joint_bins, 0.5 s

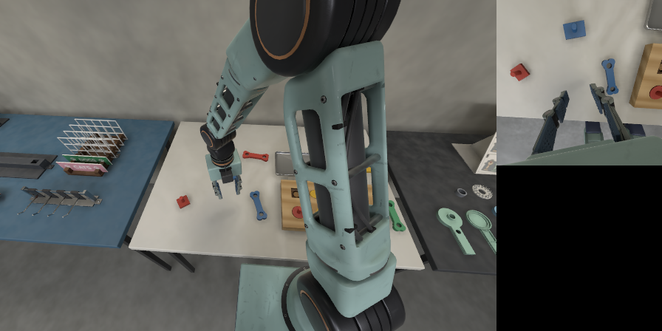R joints -27 28 11 122 -11 31 26, 354 237 134, 0 -1 -100, 34 -94 1, 52. Torso joints 362. Base. Camera -5 141 751, 61 4 -79, 7 -100 0

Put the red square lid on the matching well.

96 168 138 67 117 152 140 96 127 128 128 128
